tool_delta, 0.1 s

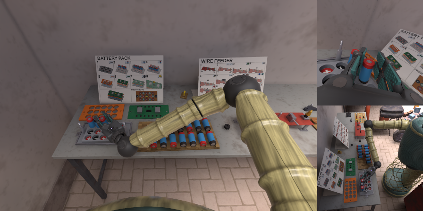R -287 568 506, -68 5 73, 72 -12 68, 31. Base. Camera 667, 0 69 73, 100 0 0

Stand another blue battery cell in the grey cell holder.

R498500500501500503489 B500500500
